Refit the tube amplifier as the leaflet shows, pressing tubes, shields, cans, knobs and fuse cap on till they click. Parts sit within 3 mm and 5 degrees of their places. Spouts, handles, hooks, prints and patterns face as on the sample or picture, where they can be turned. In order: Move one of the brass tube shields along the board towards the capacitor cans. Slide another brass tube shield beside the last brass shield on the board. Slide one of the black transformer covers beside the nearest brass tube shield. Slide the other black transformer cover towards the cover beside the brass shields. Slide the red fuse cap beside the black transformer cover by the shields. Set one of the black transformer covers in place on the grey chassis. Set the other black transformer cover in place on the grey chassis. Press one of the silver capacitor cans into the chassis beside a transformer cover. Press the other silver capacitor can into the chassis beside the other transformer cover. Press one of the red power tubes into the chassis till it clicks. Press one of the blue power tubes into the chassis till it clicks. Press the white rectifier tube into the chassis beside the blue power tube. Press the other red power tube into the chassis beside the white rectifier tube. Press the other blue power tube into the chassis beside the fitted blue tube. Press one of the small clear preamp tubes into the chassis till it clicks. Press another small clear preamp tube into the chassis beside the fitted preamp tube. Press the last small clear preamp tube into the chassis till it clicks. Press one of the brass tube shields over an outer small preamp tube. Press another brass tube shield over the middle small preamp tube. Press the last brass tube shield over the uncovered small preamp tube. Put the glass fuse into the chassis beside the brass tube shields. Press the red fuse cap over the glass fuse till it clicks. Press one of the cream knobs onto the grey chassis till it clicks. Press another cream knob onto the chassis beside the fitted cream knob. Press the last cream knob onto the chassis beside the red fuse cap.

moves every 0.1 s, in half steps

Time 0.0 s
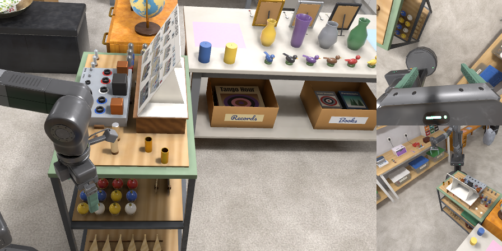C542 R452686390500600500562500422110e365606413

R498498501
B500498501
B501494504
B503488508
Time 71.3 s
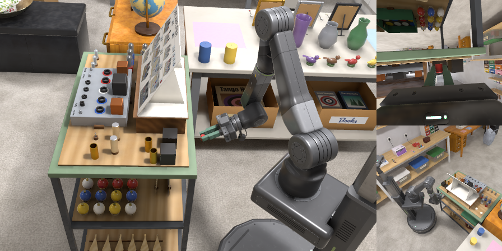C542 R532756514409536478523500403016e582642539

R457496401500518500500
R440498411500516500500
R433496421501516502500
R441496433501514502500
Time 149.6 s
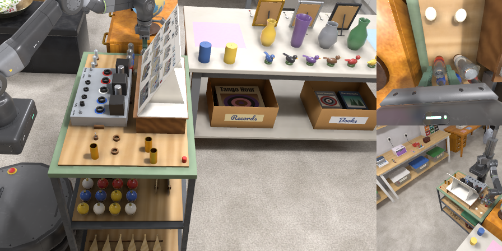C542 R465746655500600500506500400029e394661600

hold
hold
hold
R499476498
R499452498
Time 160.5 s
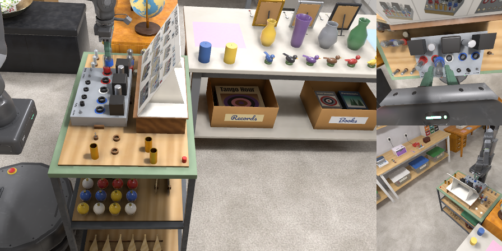C542 R434708579500600501506501400029e357609547

R480486388
R481504394
R483530404
R488564437
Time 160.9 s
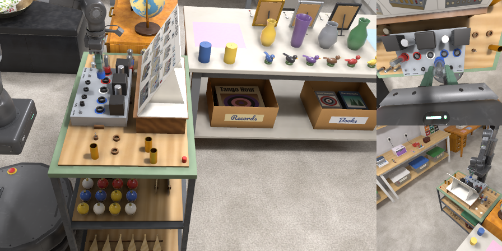C542 R430709559500600501506501400029e351606538

R495586471
R499580494
R500556500
R498526501
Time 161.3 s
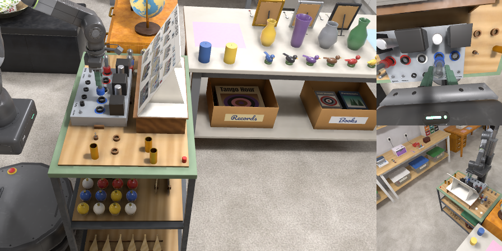C542 R429726553500600500506500400029e358608541

hold
R497498499
hold
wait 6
R500500500
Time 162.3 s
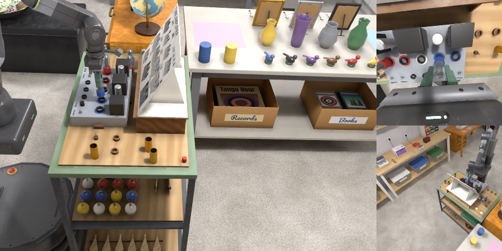C542 R429727553500600500506500400029e359609541

hold
R500500500
hold
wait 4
R499508498
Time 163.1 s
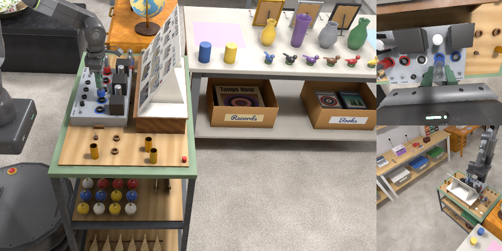C542 R430727553500600500506500400029e359609541

R499516498
R497520499
R498520501
R498520501
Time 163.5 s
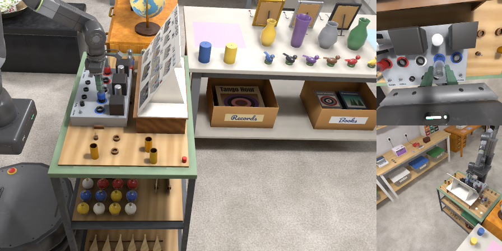C542 R429731553500600500506500400029e362610542

R499520498
R499522498
R499528498
R498528501
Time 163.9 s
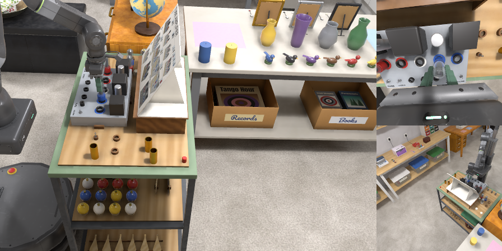C542 R430732553501600500506500400029e363610543

hold
hold
R498514501
R498504501498500501510
R498500501498500501508
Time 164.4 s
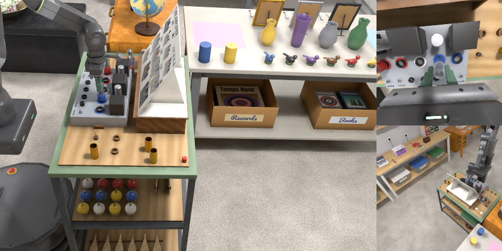C542 R430732553501600500506500400029e362610543

hold
hold
hold
hold
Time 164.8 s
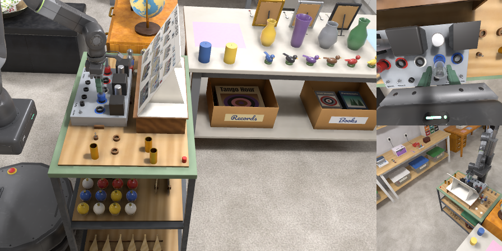C542 R430732553500600500506500400037e363610543

hold
hold
R499478498
R499454498
R500426500
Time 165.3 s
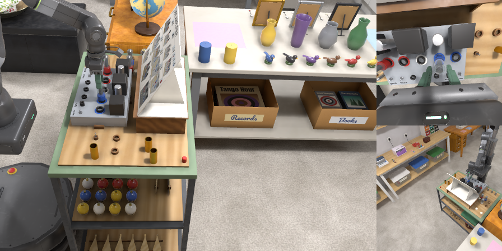C542 R430726553500600500506499400037e360609542

R502412508
R514422538500502500500
R527448567500506500500
R538484588501508502500
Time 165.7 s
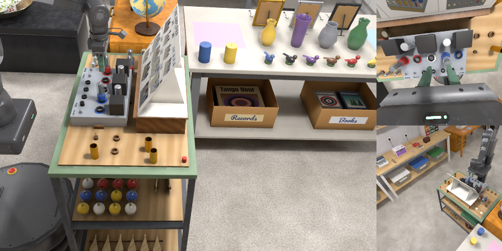C542 R434712563500600499503499400037e355607541

R542510597501508502513
R542522602500510500500
R541522600502510499500
R541522600502508499500
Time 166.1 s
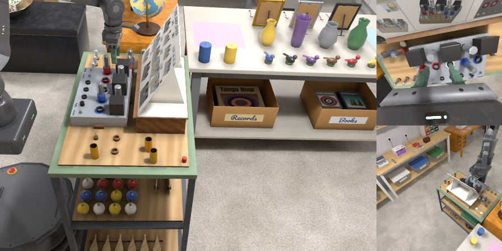C542 R443716584500600500496500400050e366613552

R542522597502508499500
R540522598502508499500
R540522598502510499500
R541522600502510499500
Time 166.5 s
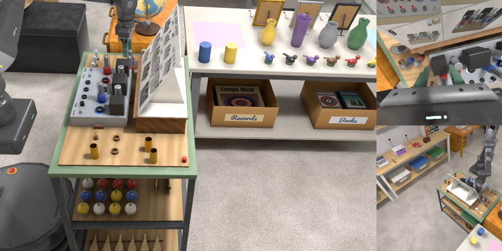C542 R451720603500600500490500400050e376621566

R543522599500508500500
R542520597500508500500
R539522596501508497500
R538520595501508497500
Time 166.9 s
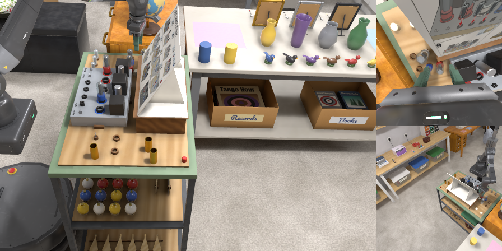C542 R461726627500600499483499401050e386634580

R535520587502508499500
R526526559502506499500
R511530528
R503518507
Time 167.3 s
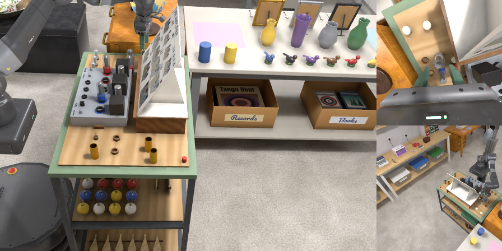C542 R466731638500600499480499402050e391646589

R500504500
hold
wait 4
R498496496
hold
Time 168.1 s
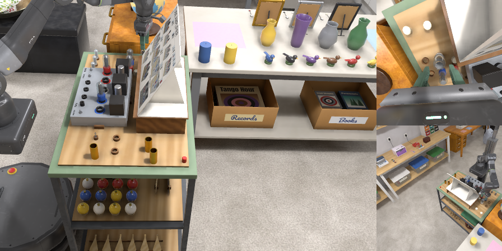C542 R466732638500600500480500402050e391647589

hold
hold
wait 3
R497514499
R496528500500502500500
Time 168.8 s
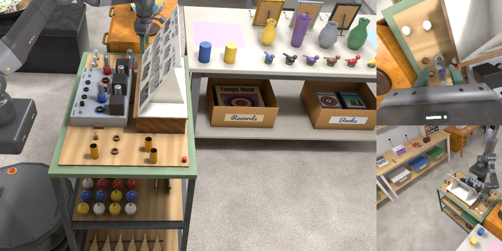C542 R466734638500600500480500402050e392647589

R496540500
R497540499
R498538496
R498530496502500499500
